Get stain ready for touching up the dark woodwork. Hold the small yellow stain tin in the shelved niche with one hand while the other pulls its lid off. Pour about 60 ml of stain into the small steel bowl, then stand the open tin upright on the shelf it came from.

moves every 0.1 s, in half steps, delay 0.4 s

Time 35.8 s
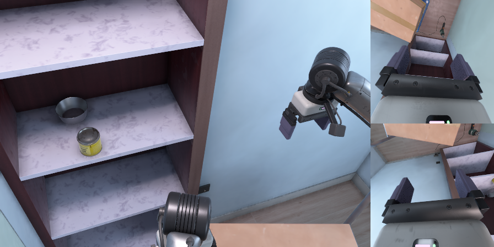C547 R580651393500600500406500465094e641646357 L506675320500600500406500465094e501653242

hold
B503500499
B512500498
B525500496
B537500495
B547500493
B555501491
B561501490
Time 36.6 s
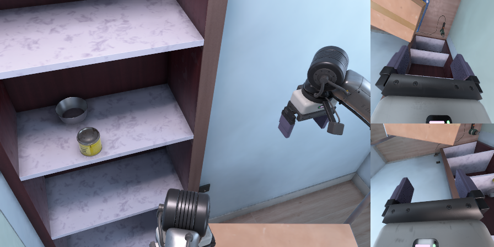C547 R579652398500600500406500466094e640646361 L505676325500600500406500466094e499653247

B565501490
B566502490
B564503490
B559503491
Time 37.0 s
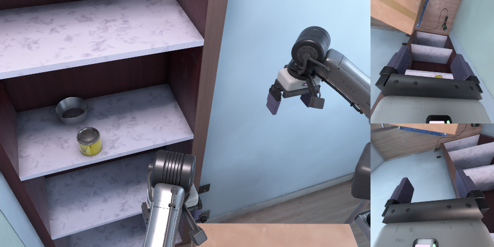C547 R574652420500600500405500468094e634646382 L498675350500600500405500468094e491653272

B552503492
B544503493
B534502495
B522501497
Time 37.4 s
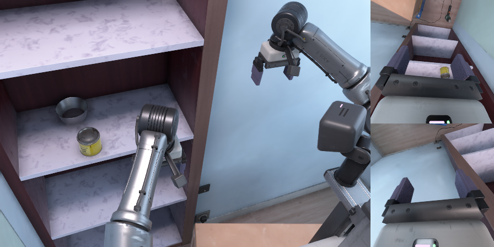C547 R568651445500600500404500471094e628646402 L491675376500600500404500471094e482653295

B510501498
hold
hold
hold
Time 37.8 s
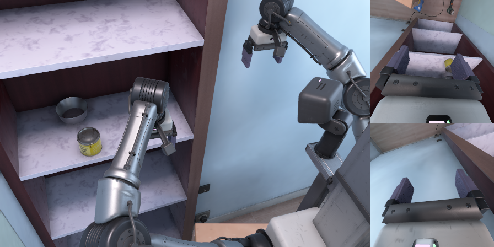C547 R564651463500600500404500473094e622646422 L485675396500600500404500472094e474653318

hold
hold
hold
L494508494500494500500
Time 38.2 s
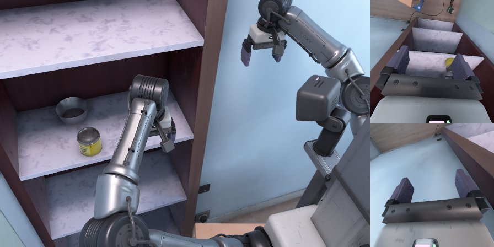C547 R564652463500600500404500473094e622646422 L485675396500600500404500473094e474653319

L485516487500486500500
L475530475498474500500
L464542466496464498500
L453556455494452496500
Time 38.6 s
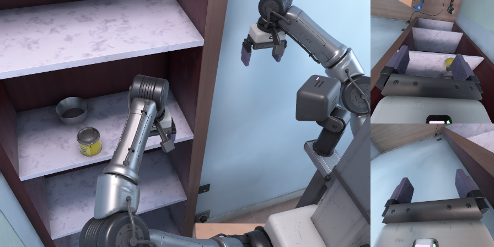C547 R564651463500600500404500473094e622646422 L485675396500600500404500472094e474653319

L447564449494442496500
L447568451492440494500e499530448
L451568453491440490500e509516451
L455564457491438488500
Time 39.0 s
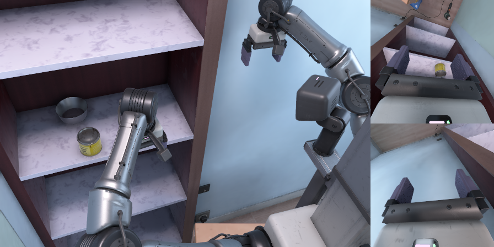C547 R564651463500600500404500473094e622646423 L477685389502600498415500447094e470660311

L460562464491438486500
L464558474491440484500
L467554484493442482500
L470550494497442480500e491522490
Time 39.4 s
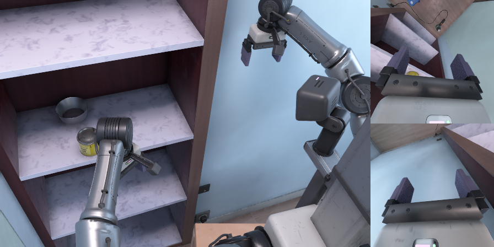C547 R564651463500600500404500473094e622645423 L467699379510599494448501415094e470667301

L472546506499442478500e488526495
L473542518500444474500
L472538528502444474500
L468530542506446472500
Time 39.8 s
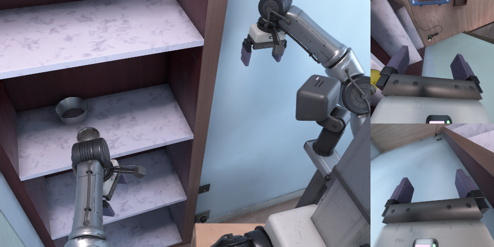C547 R564651463500600500404500473094e622645423 L459712375526597498490500400094e469671297

L467524552510446471500
L462518562516448471500
L454510571520448471500e469552520
L447502579522450471500e463576522
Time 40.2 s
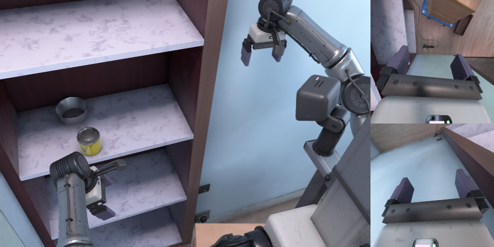C547 R564651463500600500404500473094e622646423 L453720381543589514532500405094e465676299

L441496588526452472500e464584528
L433488592531452474500e468580534
L427480590533454476500e472572540
L430476578531462480500e480560537
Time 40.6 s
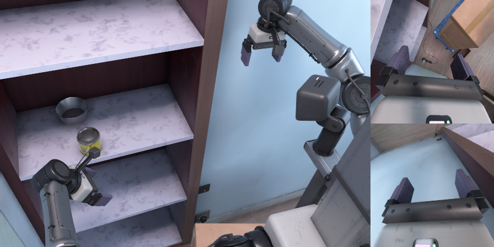C547 R564651463500600500404500473094e622645423 L443722395550574544566500425094e458688303

L442478564527470486500
L458482543519478491500
L473486526514486495500
L487492513
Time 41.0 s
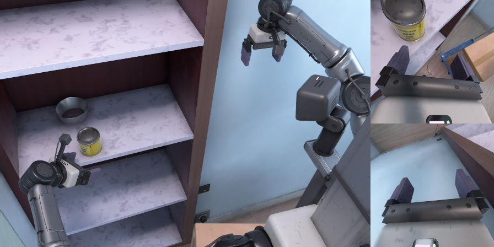C547 R564651463500600500404500473094e622645423 L428719414543552573586499450094e452704311

hold
L500498500
hold
hold
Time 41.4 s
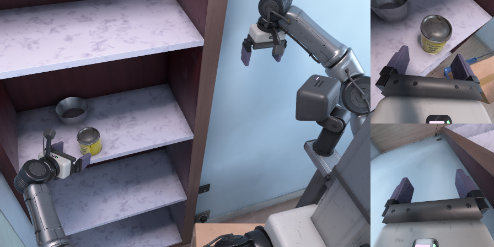C547 R564651463500600500404500473094e622645423 L422716420537542583592499460094e451710315

hold
R501508490496504498500 L504506508
R501518476488508497500 L511512515
R499532452478516495500 L520520531
R494546430468526494500 L527526543
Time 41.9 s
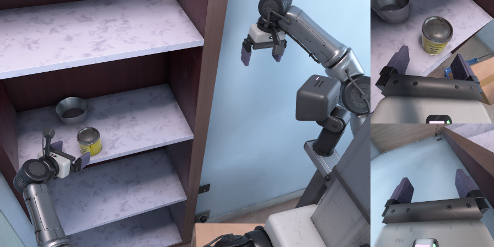C547 R564651463500600500404500473094e622645423 L422716420537542583592500460094e451710316

R485556413458532494500e539498514 L529526548
R474558403452538499500e535502516 L527520547
R460554402450540501500e527506518 L520512541
R448550405448540503500e517512521 L516508533502500500460
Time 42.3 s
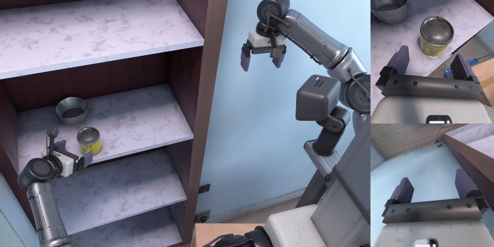C547 R564657456502599488402500482094e628644424 L425719425537543583592500460094e450715319

R435546412448540509500e509516523 L509504521502500500460
R425542420451542513500e503520524 L507504512500500500460
R416536433453542515500e498526526
R409532443453542519500e490532529
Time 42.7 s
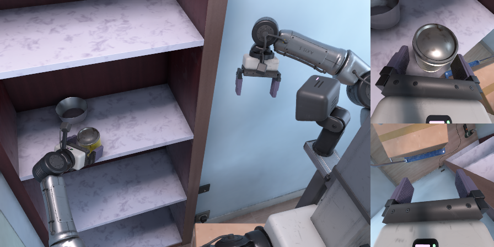C547 R557669436496589455400500509094e634645428 L430723434537542583592500460094e449723326

R401530456455544523500e484538531 L498500500500500500460
R396530470459544524500e480544533 L500500500500500500460
R393530484462546528500e472554538 L500500500500500500490
R392530496466546532500 L500500500500500500490
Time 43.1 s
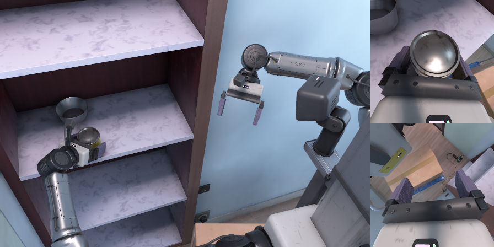C547 R543677421475571434406500535094e634649432 L431724437537542583592500460084e449724327

R392532508470548534500 L500500500500500500490
R395534518472548534500
R407534525478544531500
R422532531484540527500
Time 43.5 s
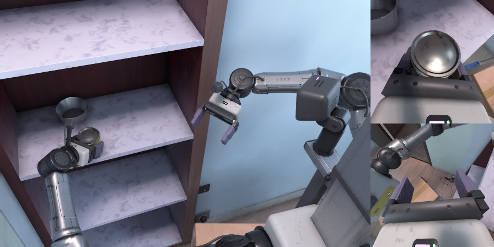C547 R519684413439538430425500566094e627662441 L431724437537542583592500460070e449724327

R443524525489530521500
R465516518495520514500
R483508511
R494504504498504502500
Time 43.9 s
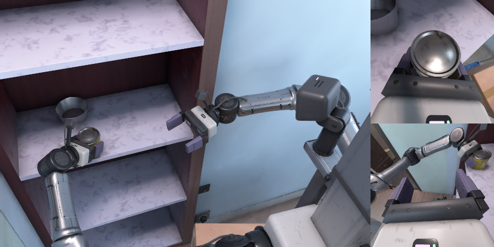C547 R500690416416512447447500585094e620679448 L431724437537542583592500460070e449724327

hold
R500500500500500500500
hold
hold
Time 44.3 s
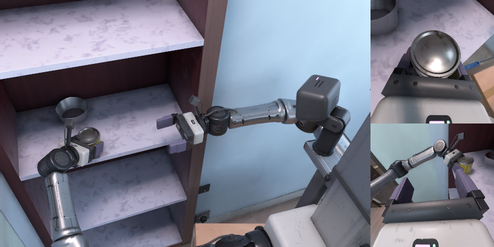C547 R492694420408500460460500592094e615694451 L431724437537542583592500460070e449724327

L500492498
L504482498500502500500
R500500500 L518468493500508500500
L533460486500514500500
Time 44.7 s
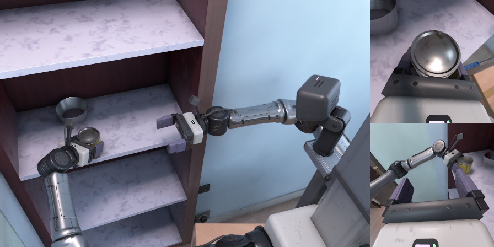C547 R492694420408500461461500592094e615694451 L431724437537542583592500460070e449724327

L557462475500522500500
L574472468500530500500
L584482463500532500500
L588488463500534500500
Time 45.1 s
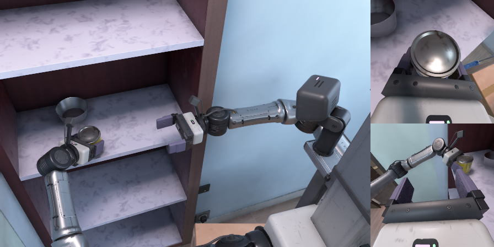C547 R492694420408500461461500592094e615694451 L433720436539542582590500457070e449723327

L588490461500536500500
L588492463500536498500
L588492463500536498500
L586492465500536500500
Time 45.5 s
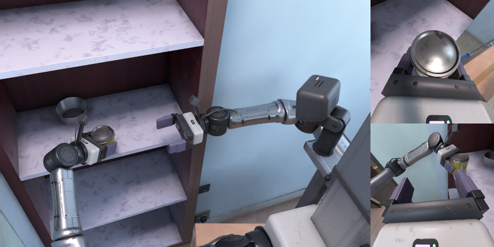C547 R492694420408500461461500592094e615694451 L448714430554542573581500441070e449719323

L574488470502530500500
L563488476502524500500
L543490483500518500500
L525494490500512498500
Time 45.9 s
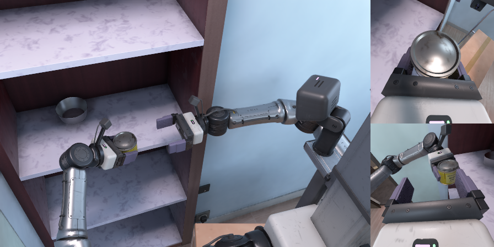C547 R492694420408500461461500592094e615694451 L469712421573542554560500420070e450714318

L510496497
hold
hold
R492500496 L500500500
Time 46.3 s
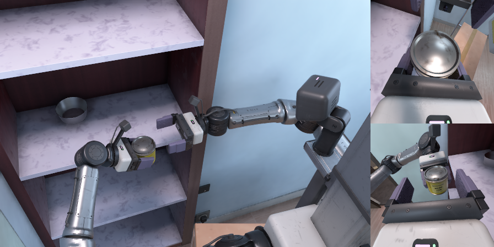C547 R492694420408500461461500592094e615694451 L481710416580542542546500411070e450715319

R484502493
R469502488
R459502484
R459502482
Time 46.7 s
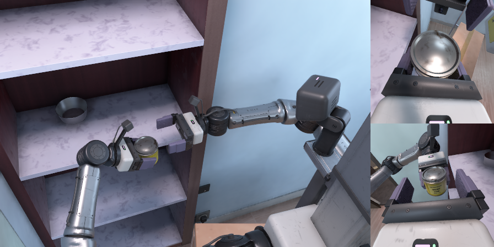C547 R492694420408500461461500592094e614694450 L482710416581542541545500411070e450715319

R463500482
R467500486
R473500490500500500460
R482500493500500500460
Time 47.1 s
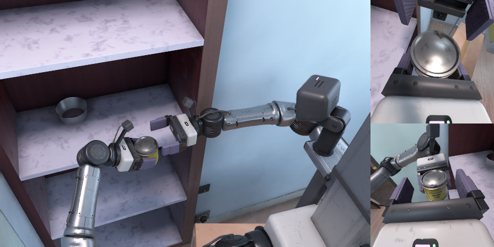C547 R485694417408500461461500592094e607695446 L482710416581542541545500411070e450715319

R490500497500500500460
hold
hold
R500500500500502500460
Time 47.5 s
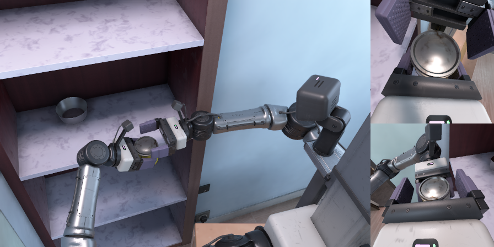C547 R478694415408500461461500592094e601695443 L482710416581542541545500411070e450715319

R500500500500502500460
R500500500500500500490
R500500500500500500490
R500500500500500500490
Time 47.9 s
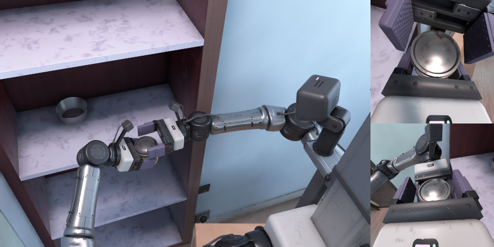C547 R477694414408500460460500592078e601695442 L482710416581542541545500411070e450715319

R500500500500500500490
hold
hold
hold
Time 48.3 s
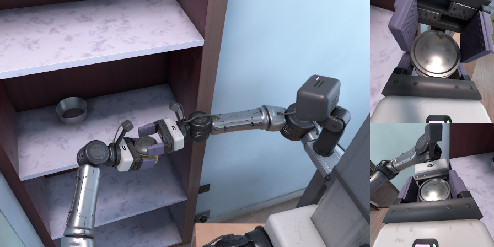C547 R477695414408500461461500592070e601695442 L482710416581542541545500411070e450715319

hold
R500496500
R500492500
R500488502
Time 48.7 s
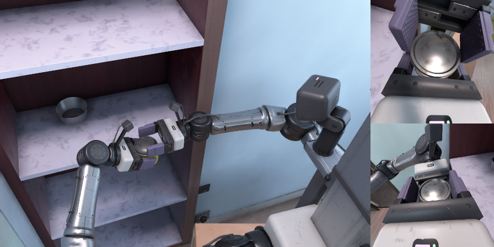C547 R477695414408500461461500592070e601695442 L482710416581542541545500411070e450715319

R500484502
R500482502
R500478502
R502484502
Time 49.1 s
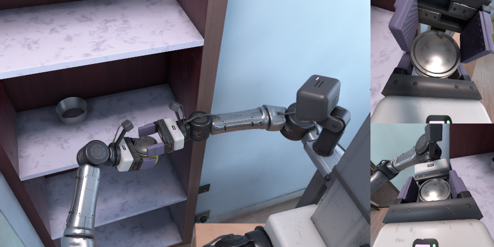C547 R477694414408500461461500592070e601695442 L482710416581541541545500411070e450715319

R506486502
R523486509
R539488516
R560492527e558484531
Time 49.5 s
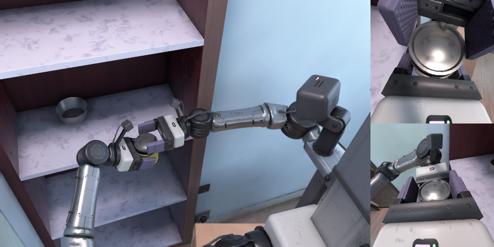C547 R477690414408500461461500592070e601691441 L482710416581542541545500411070e450715319

R572496530
R568500528
R551500521
R527500510
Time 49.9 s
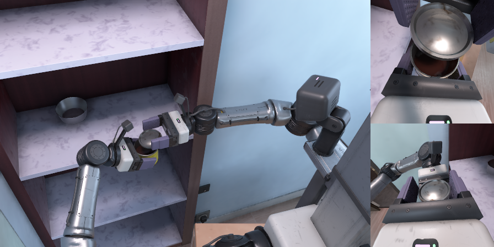C547 R482688416408500461461500592070e606690444 L482710416581542541545500411070e450715319

hold
hold
hold
R498504504500506500500 L494498502500498500500
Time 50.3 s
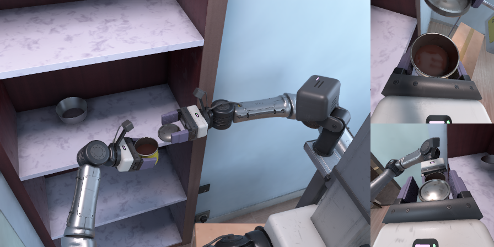C547 R496687422408500461461500592070e619688451 L482710416581542541545500411070e450715319

R496508508500512500500 L484498507500494500500
R493514516500522500500 L471498516500490500500
R489520523500532500500 L459496522500486500500
R488524529500542500500 L446494529498480502500
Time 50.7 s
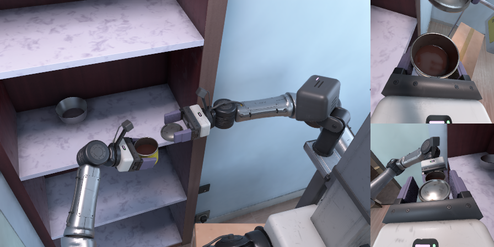C547 R497687422408500461461500592070e620688451 L482710416581542541545500411070e450715319

R490528531500546500500 L432494536498474502500
R490528535500548500500 L424494541498472502500
R492528537500548500500 L422494543498470502500
R494528536500548500500e472542494 L420494545496470504500
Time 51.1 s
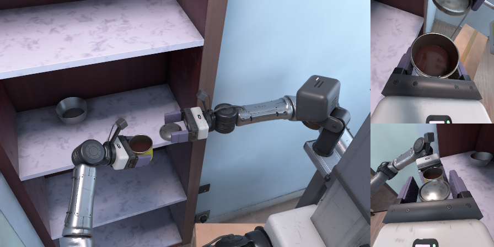C547 R495691426402500480480500598070e620695453 L474709420577542548553500415070e449718322

R494528536500548500500 L418494545496470504500
R496528538500548500500 L420494545496470504500
R498530538500548500500 L420496545494470506500
R500530538500548500500 L420496545494470508500
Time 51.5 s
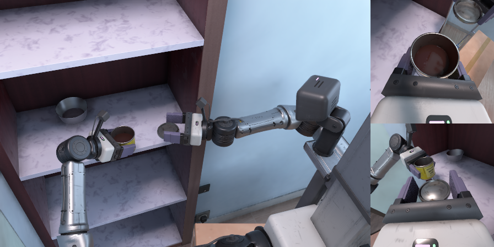C547 R493697434401500515515500599070e615704452 L458708429565544562569499428070e449724331

R500532540500548500500 L418494545494468508500
R502534540500546500500 L418494545493468510500
R502536542500546500500 L420496545493468512500
R503544546500548500500 L422496545491468513500
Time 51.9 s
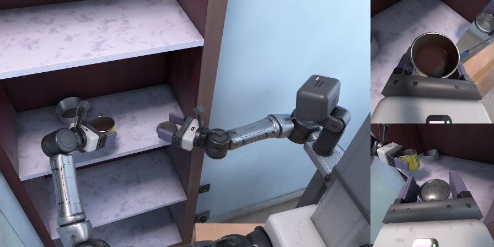C547 R492703442413500549549500587070e607709449 L441707438548549572583500445070e449725342

R505552544500546500500 L422498545489470515500
R502554534500532500500 L424498542489470517500
R499552524500518500500 L430498542489472519500
R501540512500508500500 L438500538487474521500
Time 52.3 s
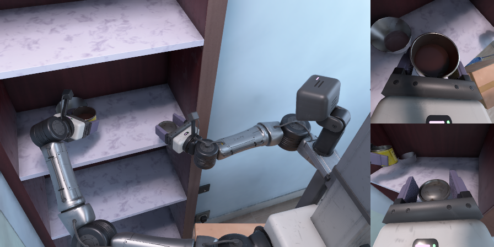C547 R493710450431500573573500569070e601712445 L426706446530555578593503462070e450723351

R500524504 L446502535485474521500
R500512500 L456504531485478523500
R498512502 L465504526483482523500
L479504517485486519500
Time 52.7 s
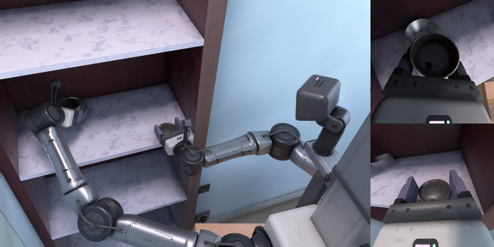C547 R493722458452500588588500548070e594720439 L408706457504564576598513484070e454714368

L489504511487490517500
R500508500 L494506504491494511500
L500504502494498506500
hold
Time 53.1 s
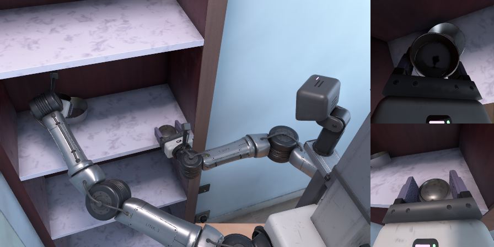C547 R493724458452499588588500548070e594720439 L399707463483572567596527497070e458708377

L502500500
hold
hold
hold
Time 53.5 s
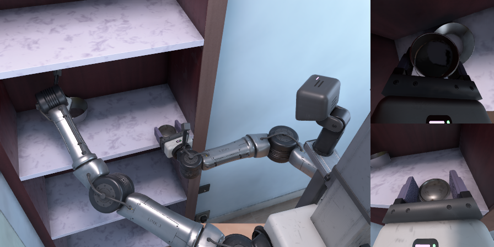C547 R493724458452499588588500548070e594720439 L398708464475574563594533498070e459707378

hold
hold
L502500498
hold
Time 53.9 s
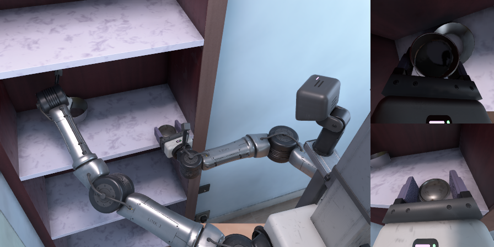C547 R493724458452499588588500548070e594720439 L399708464475574562594533498070e459707378

hold
hold
hold
hold
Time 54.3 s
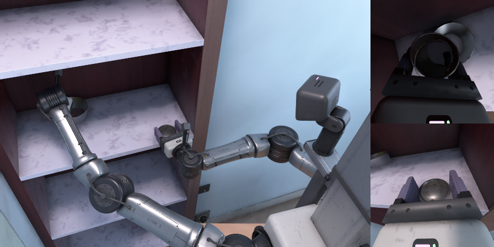C547 R493724458452499588588500548070e594720439 L399708464475574562594533498070e459708378

hold
hold
R500504500498500498524 L500500498496500502500
R500502500 L500498496492498504500
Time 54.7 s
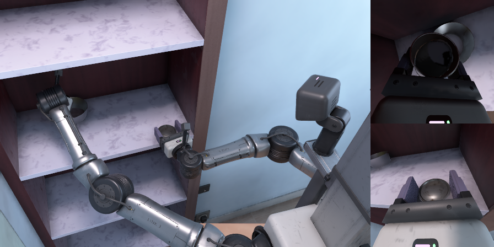C547 R493724458452499588588500548070e594720439 L399708464475574562594533498070e459708378

L502494494488498509500
R500500500 L502494492485500511500
L500494496485500511500
L500496498485500511500
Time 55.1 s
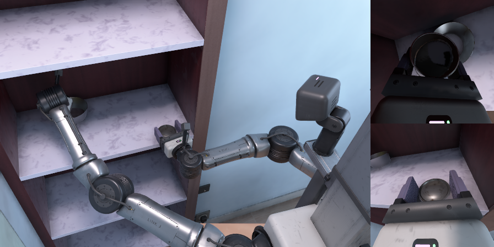C547 R493724458453499588588500547070e594720439 L399708463474575561594534498070e459707379

L500498498487500511500
L498500498488500509500
R504496494 L500498500488500507500
R507490488 L500498500488500507500
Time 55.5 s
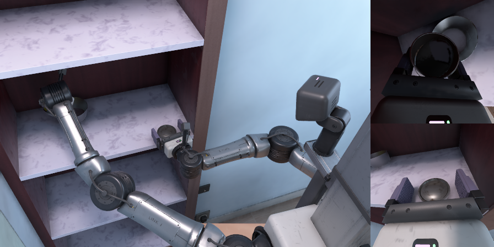C547 R493724458452500588588500548094e594720439 L399707462468579553591541494070e460705380

R513484475 L500498500490500507500
R520480463 L498500498490500507500
R523478453 L500500498488500507500
R527480450 L500498500488500509500
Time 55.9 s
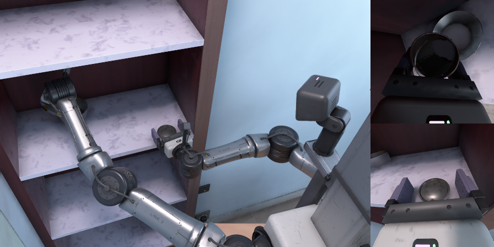C547 R494723457452500588588500548094e594720439 L399707462463581545588546490070e462703382

R529482448 L500498500490500509500
R529484448 L500500500490500507500
R527488450 L500500500490500507500
R523490457 L500500500490500507500
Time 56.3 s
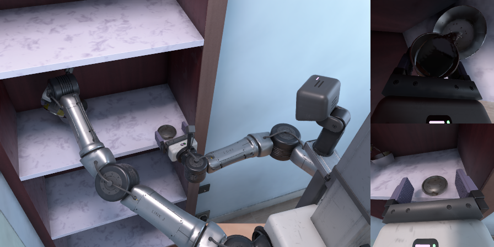C547 R498719448452500588588500548094e595718440 L399707462459583538586549486070e463701384

R516492467 L500500500488498507500
R509496479 L500498500488500507500
R504498492 L500498502490500509500
L498500500490500507500
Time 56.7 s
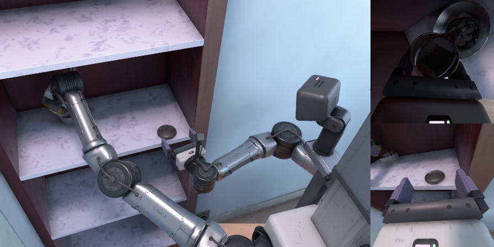C547 R504716438452500588588500548094e595716441 L399707462455583533583552483070e464701386

L500502500492500504500
L500500500496500504500
L500500500498500502500
R500500500
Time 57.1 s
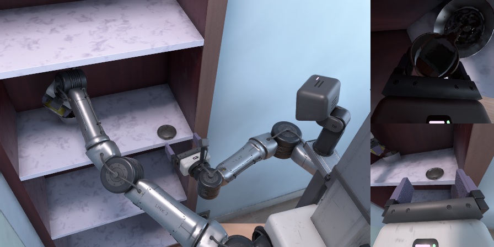C547 R506715433452500588588500548094e595716440 L399707462450582526580556478070e466699389

hold
hold
hold
hold
